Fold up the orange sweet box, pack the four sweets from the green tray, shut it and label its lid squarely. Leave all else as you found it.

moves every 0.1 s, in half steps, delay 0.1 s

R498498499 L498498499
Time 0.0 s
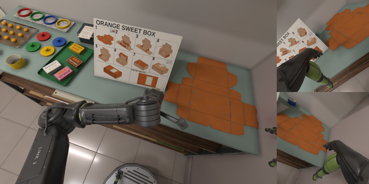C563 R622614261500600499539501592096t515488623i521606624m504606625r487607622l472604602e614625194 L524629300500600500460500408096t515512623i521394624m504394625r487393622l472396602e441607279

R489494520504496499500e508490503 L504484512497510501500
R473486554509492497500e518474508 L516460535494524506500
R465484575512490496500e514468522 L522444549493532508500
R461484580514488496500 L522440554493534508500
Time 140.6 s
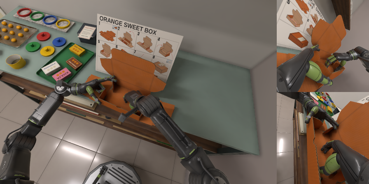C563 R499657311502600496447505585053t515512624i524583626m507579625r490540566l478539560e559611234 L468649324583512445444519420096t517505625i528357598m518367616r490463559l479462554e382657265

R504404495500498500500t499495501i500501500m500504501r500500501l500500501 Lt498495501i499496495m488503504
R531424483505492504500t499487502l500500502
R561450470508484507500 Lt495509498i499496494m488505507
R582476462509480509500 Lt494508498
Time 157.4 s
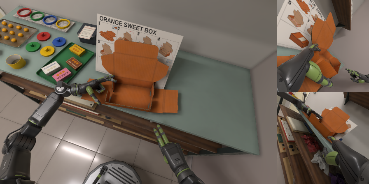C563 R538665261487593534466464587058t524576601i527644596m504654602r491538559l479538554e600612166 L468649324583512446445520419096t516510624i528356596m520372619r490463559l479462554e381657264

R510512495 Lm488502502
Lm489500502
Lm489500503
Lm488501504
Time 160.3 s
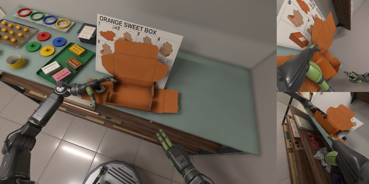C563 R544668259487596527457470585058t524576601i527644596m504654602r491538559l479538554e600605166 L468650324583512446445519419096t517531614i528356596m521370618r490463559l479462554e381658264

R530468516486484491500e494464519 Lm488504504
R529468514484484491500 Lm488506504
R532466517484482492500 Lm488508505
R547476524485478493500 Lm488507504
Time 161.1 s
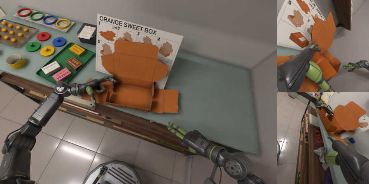C563 R563658267493600506432491573058t524576601i527644596m504654602r491538559l479538554e598600176 L468649324583512446445519419096t517531614i528356596m520373619r490463559l479462554e381657264

R573504541496478501500e486512567 Lm489500503
R556506546496482499500 Lm489499502
R541510554497486497500 Lm488499502
R527512558495490496500 Lm488501502
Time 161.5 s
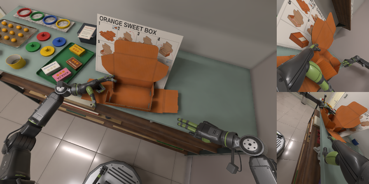C563 R578659276492600501421493561058t524576601i527644596m504654602r491538559l479538554e595603190 L468650324583512446445519419096t517531614i528356596m521370618r490463559l479462554e381657264

R519512557494494498500 Lm488503503
R515512556496494499500 Lm488505503
R515512551497494497500 Lm488505503
R510508533 Lm488505503
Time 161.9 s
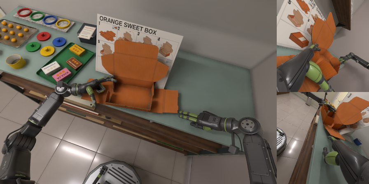C563 R582662288492600497417495555058t524576601i527644596m504654602r491538559l479538554e586608209 L468650324583512446445519419096t517531614i528356596m521370618r490463559l479462554e381657264

Lm488505503
hold
Lm488502503
Lm489500502
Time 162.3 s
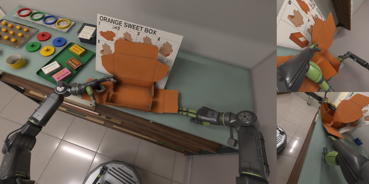C563 R584663292493600496416496554058t524576601i527644596m504654602r491538559l479538554e581610216 L468650324583512446445520419096t517531614i528356596m520373619r490463559l479462554e381657264

R500498500 Lm489499502
Lm488499502
hold
R494500506504500495500
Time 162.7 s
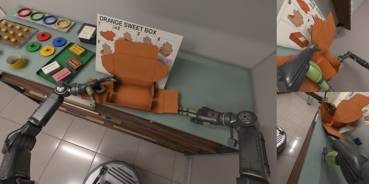C563 R584663292494600496416497554058t524576601i527644596m504654602r491538559l479538554e581610216 L468650324583512446444519419096t517531614i528356596m521369618r490463559l479462554e381657264

R485502514506500489500 Lm488504504
R478502514507500492500 Lm488506504
R475502511e504490493
R476502509504500501500 Lm488505503
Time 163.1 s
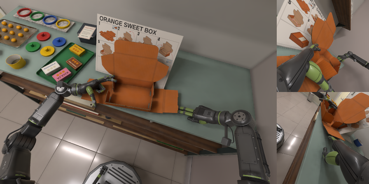C563 R580664295499600500416499554058t524576601i527644596m504654602r491538559l479538554e582609214 L468650324583512446445519419096t517531614i528356596m521371618r490463559l479462554e381657264

R476502509504500506500 Lm488504502
R478504508510500514500
R480506504513500523500i500500501
R479500499516500527500 Lm488501502
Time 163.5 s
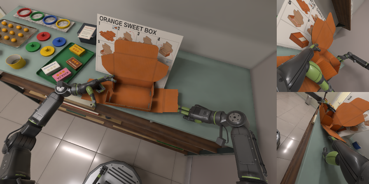C563 R575665297491599506416490554058t524576601i527644597m504654602r491538559l479538554e583609213 L468650324583512446445520419096t517531614i529356596m521373618r490463559l479462554e381658264

R476490496516502522500i500499501e521538469 Lm489500503
R477478492510502514500i500500499e519526468
R482472490501500503500i500500499 Lm488501504
R482474485499500497500
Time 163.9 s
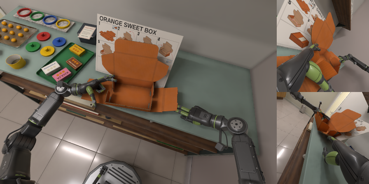C563 R570662296478596515419474553057t524576601i526643597m504653602r491538559l479538554e587616207 L468650324583512446445519419096t517531614i528356596m521369618r490463559l479462554e381657264

R482480484499500497500i501501499 Lm488504504
R485484480499502497500i501502499 Lm488505503
R484490480i501501499 Lm488502501
R486492478498502499500i501501499 Lm488499499
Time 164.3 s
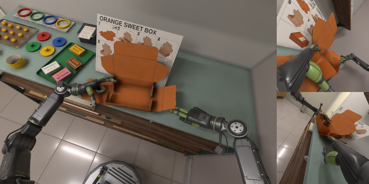C563 R566658292481597514419476554058t524576601i527644596m504653602r491538559l479538554e590613202 L468650324583512446444519419096t517531614i528356596m521372620r490463559l479462554e381657264

R484492480i500500499 Lm488498498
R484492480i499500501
R485494480498502499500i499499501m501501499 Lm489497499
R490496486m501501498 Lm489496500
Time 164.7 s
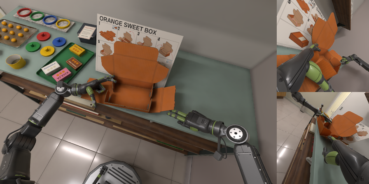C563 R563657287481597513420477555058t524576601i527644596m504653603r491538559l479538554e593612197 L468650324583512446444519419096t517531614i529356596m520372617r490463559l479462554e381657264

R496498494500500500500m501502497 Lm489498502
Rm501502496 Lm488501504
Lm488502505
Rm500501498 Lm488504505
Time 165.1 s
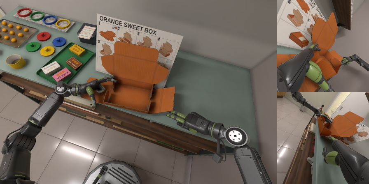C563 R562657286482597513420478556058t524576601i527643597m505654600r491538559l479538554e594611195 L468650324583512446444519419096t517531614i529356596m521370618r490463559l479462554e381657264

Rm499500502 Lm488506505
Rm498495507 Lm488505503
R500496506500498500500m498495507 Lm488502501
R504492520501494498500m499495506 Lm488499499
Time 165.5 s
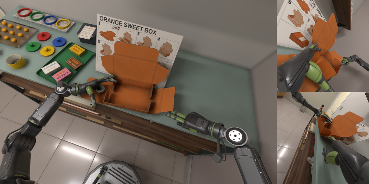C563 R562656286482597513420478555057t524576601i527643597m504651605r491538559l479538554e594611195 L468650324583512446445519419096t517531614i528356596m521372619r490463559l479462554e381657264

R507486530499492497500m499500500 Lm488498498
R508484532498492499500m501505494
R506484532499492497500m502505494
R501484530499492497500m504506494 Lm489498501
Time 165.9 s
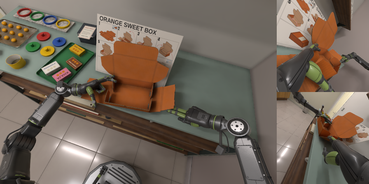C563 R564654292482598511417479551056t524576601i527643597m503649607r491538559l479538554e590611203 L468650324583512446444519419096t517531614i529356596m521371617r490463559l479462554e381657264

R497482528499492497500m504505493e473482544 Lm489499502e494498498
R493480527497492495500 Lm488502505
R491482522497494495500i497499502m503505493 Lm488504506
R491488514i495498503m502507490 Lm488506507
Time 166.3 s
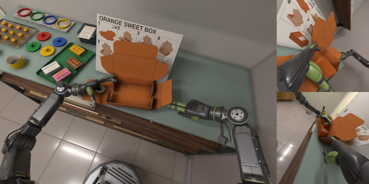C563 R563650298484598508413482546057t524576601i529644596m505652604r491538559l479538554e584608212 L468650324583512446444519419096t517531614i529356596m521369618r490463559l479462554e381657264

R494494506i493497504m501507490 Lm488508506
R494496500i497498502m498506493 Lm488507504
R490494492501500498500i502500500m495499503 Lm488502501
R484492486499500497500i504501498m494495507 Lm488498499
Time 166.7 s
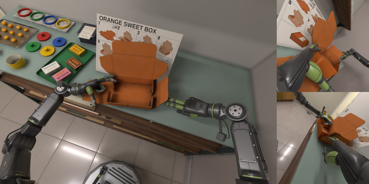C563 R561649299485598508413483545059t524576601i523642599m506658595r491538559l479538554e582607214 L467650324583512446445519419096t517531614i528356596m521372620r490463559l479462554e381657264

R478490482499502497500m495493509 Lm488497498
R475490481m499492509 Lm488498498
R475492481i500501499m504495506 Lm488499499
R477494482498502499500m509499501 Lm488501501
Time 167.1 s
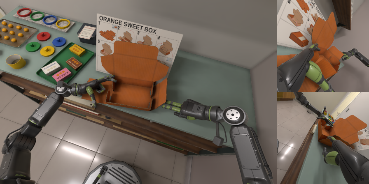C563 R557647296486599508413484546055t524576601i527643597m500648608r491538559l479538554e585605210 L468650324583512446444519419096t517531614i529356596m520370616r490463559l479462554e381657264

R477492482499502497500m512505493 Lm488502504
R477490482499502497500i500501499m511505493 Lm488505506
R482492485m507505493 Lm488505506
Rm499509489 Lm488505506
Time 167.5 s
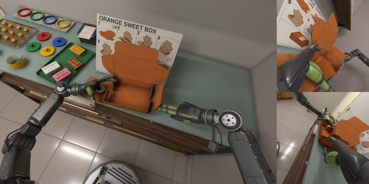C563 R552646292488599507413486548056t524576601i527644596m512650605r491538559l479538554e588604206 L467650324583512446445519419096t517531614i528357596m520370618r490463559l479462554e381657264

Ri500499501m490511487 Lm488506506
Rm486509489 Lm488508506
Rm486504495 Lm488510506
Rm488496504 Lm488508504
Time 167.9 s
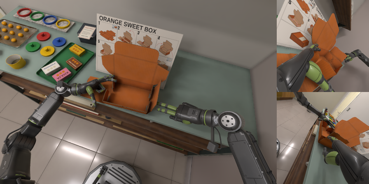C563 R551646291488599507413486548061t524576601i527643597m501660593r491538559l479538554e588604205 L467650324583512446445519419096t517531614i528357597m521370619r490463559l479462554e381657264

Rm496491511 Lm488505503
R499498497m506494509 Lm488503501
Rm514502499
Rm514506494 Lm488502501
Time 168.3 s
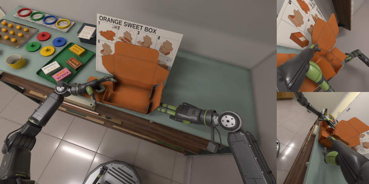C563 R551645291488599507413486548056t524576601i527643597m498650606r491538559l479538554e588604205 L468650324583512446445519419096t517531614i528356596m520372618r490463559l479462554e381657264

Rm514505493 Lm488500502
Rm512504493
Rm506504493 Lm488500504
Rm496504494
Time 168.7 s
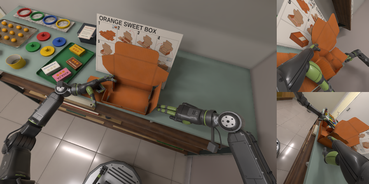C563 R551645291488599507413486548059t524576601i527643597m514656599r491538559l479538554e588604205 L468650324583512446445519419096t517531614i528356596m520370617r490463559l479462554e381657264

Rm486501498 Lm488504505
Rm486497504 Lm488507505
R499498497m487492510 Lm488508505
R492498493m489493508e503488492 Lm488506504
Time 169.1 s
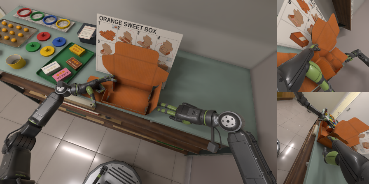C563 R551645291488599507413486548058t524576601i527643597m501655599r491538559l479538554e588604205 L468650324583512446445519419096t517531614i528357596m521369618r490463559l479462554e381657264

R487496489500498500500m496494507e503488492 Lm488505503
R485496489500496500500m506497504e503494492 Lm488504502
R485496489i500501499m510502499e504502495 Lm488503502
R487496489500496500500m513507493e503502497 Lm488503502
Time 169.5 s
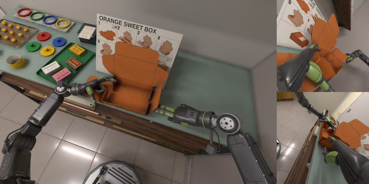C563 R548645289488599507413486547055t524576601i527643597m498647608r491538559l479538554e589602204 L468650324583512446445519419096t517531614i528356596m520372618r490463559l479462554e381658264

R489498490m514509489e502496494
R494498494m514507490e501496498
Rm508505492 Lm488502503
Rm498504494 Lm488501504
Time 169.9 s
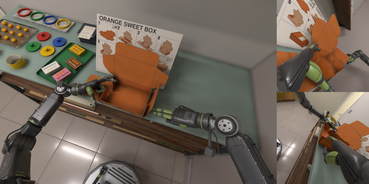C563 R547644287488599507412486545059t524576601i527644596m514655599r491538559l479538554e590602203 L468650324583512446445519419096t517531614i528356596m520372618r490463559l479462554e381658264

Rm486501499 Lm488503505
Rm486497504 Lm488503505
Rm487492509 Lm488506505
Rm489490510 Lm488509505
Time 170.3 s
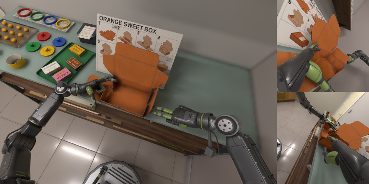C563 R547644287487599507412486545059t524576601i527644596m502655599r491538559l479538554e590602203 L468650324583512446445519419096t517531614i528357596m521368618r490463559l479462554e381657264

Rm494493508 Lm488506504
Rm502496506 Lm488504502
Rm509503498
Ri500499501m509506495 L503516497m488502501
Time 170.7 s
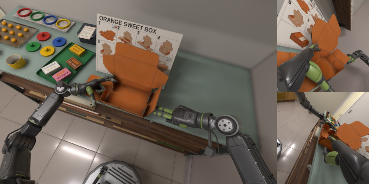C563 R547644287487599507412486545054t524576601i527644597m497647609r491538559l479538554e590602203 L468650324583512446445519419096t517531614i528356596m520371618r490463559l479462554e381657264

Rm508506494 L505516497490496505500m488503502
Rm508506494 L509516499490492505500
R498498499i500500499m508505493 L508516501492490506500m488502503
Ri500501499m505505493 L506516502490492505500m489500503
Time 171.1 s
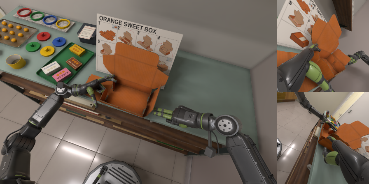C563 R547644287487599507412486545056t524576601i527643598m508652605r491538559l479538554e590602203 L469650324585512449448519417096t517531614i528356596m520373618r490463559l479462554e380658263

Rm499505493 Lm489499503
Rm492505493 L502516501m488498502
Rm487505493 Lm488499501
Rm486505493 Lm488501501
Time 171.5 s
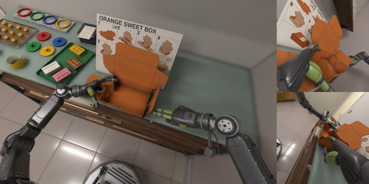C563 R546644287487599507412486545058t524576601i527644596m506653603r491538559l479538554e590602203 L469650324587512451450519416096t517531614i528357596m521370619r490463559l479462554e380658263

Rm489504493 Lt500499500m488500499
Rm497505493 Lt499493504m488499500
Rm508505493 Lt498483508m488498500
Rm514502497 Lt498480509m488499501
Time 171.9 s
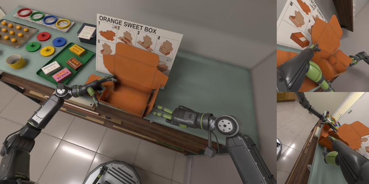C563 R546644287487599507412486545060t524576601i527644597m494657596r491538559l479538554e590602203 L469650324586512451450519416096t516527617i528356596m521371618r490463559l479462554e380658263

Rm514499501 Lt499485506m488500502
Rm513492509 Lt500489503m488501502
Rm510489512 Lt500488503m488502503
Rm503491510 Lt500488503m488503503
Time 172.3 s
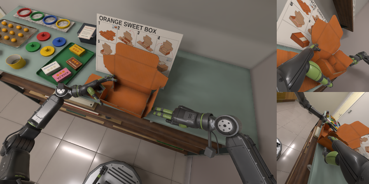C563 R546644287487599507412486545058t524576601i527644597m512654600r491538559l479538554e590602203 L469650324586512451450519416096t515509624i528356596m521370618r490463559l479462554e380658262

Rm492495507 Lm488504503
Rm487497505 Lt500496501
Rm487501500 Lt501503499m488504502
Rm486508490 L502516501490500505500
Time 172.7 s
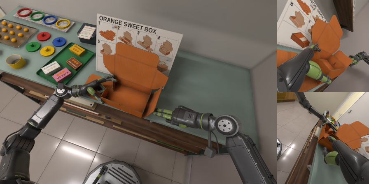C563 R546644287487599507412486545054t524576601i527644597m504646610r491538559l479538554e590602203 L469650324587512451450519416096t515502626i528356596m520372619r490463559l479462554e380658263

Rm497508491 L502516501t500507498m489497500
Rm505506492 Lt499510497m489494500
Rm514505493 Lt499507498
Rm514505493 Lt500501500m488496500
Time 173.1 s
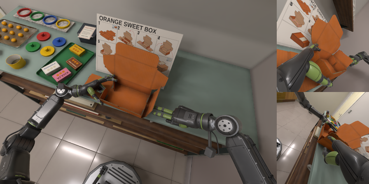C563 R546644287487599507412486545058t524576601i527644597m501653602r491538559l479538554e590602203 L469650324586512451450519416096t515511623i528356596m521369618r490463559l479462554e380658263

Rm514503494 Lt500497501m488500501
Rm507500499 Lt501492503m488503502
Rm498496505 Lt501489503
Rm486494509 Lt502488503m488503502
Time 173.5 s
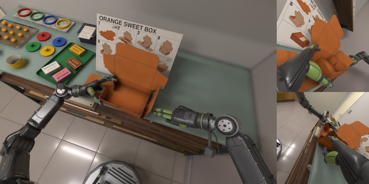C563 R546644287487599507412486545059t524576601i527644597m515656597r491538559l479538554e590602203 L469650324586512451450519416096t515510624i528356596m521370618r490463559l479462554e380658263

Lt502490503m488504502
Rm487495506 Lt502495501m488504502
Rm488498501 Lt502503499m488504503
Rm493502497
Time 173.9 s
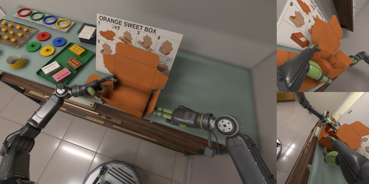C563 R546644287487599507412486545055t524576601i527644597m499649607r491538559l479538554e590602203 L469650324586512451450519416096t517501626i528356596m520373618r490463559l479462554e380658263

Rm502508491 Lt498511497m489496501
Rm513509490 L503516503t497507498m489497501
Rm514506492 L503514505t497503499
Rm514504493 Lt498499501m488499502
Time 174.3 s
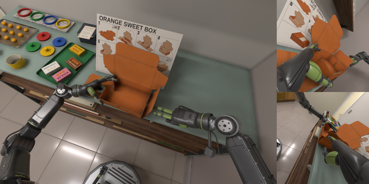C563 R546644287487599507412486545059t524576601i527644597m502655600r491538559l479538554e590602203 L470650325586512451450519416096t515511623i528356596m521370618r490463559l479462554e380658263

Rm513501496 Lt497496501m488500502
Rm507498501 L499500502500500500500t497493502
Rm497495507 Lt499491502m488502501
Rm486496507 Lt501492502m488501500
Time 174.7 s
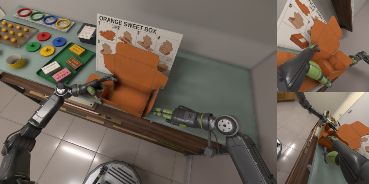C563 R546644287487599507412486545059t524576601i527644597m515655598r491538559l479538554e590602203 L469649325586513451450522416096t512507624i527357597m516370619r490463559l479462554e380658263

Rm487496507 Lm488500499
Rm487494506 Lt500501500m488500499
Rm488496503
Rm493501498 L502508501
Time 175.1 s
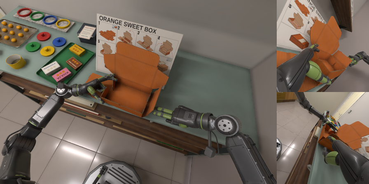C563 R546644287487599507412486545055t524576601i527644597m499648608r491538559l479538554e590602203 L469649325586513451450522416096t513504625i527357597m513371618r490463559l479462554e381658263

R502500501m503509491 L503514503488498504500t498507498m488501503
R501502503m513512487 L504520506485498506500t497508497m489505505
Rm514509490 L503522505487498506500t496508497m489506506
Rm514505493 Lt497500500m488505505
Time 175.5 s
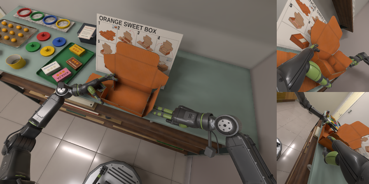C563 R547645287487599507412486545059t524576601i527644597m502656599r491538559l479538554e589602203 L470649326587512452450520416096t510511623i527357597m515371620r490463559l479462554e381658263

Rm513504492 Lt498496501m488503503
Rm507502495 L499500502500500500500t499494502m488502502
Rm497500499 Lt500491503m488500499
Rm486494508 Lt503489503m488495495
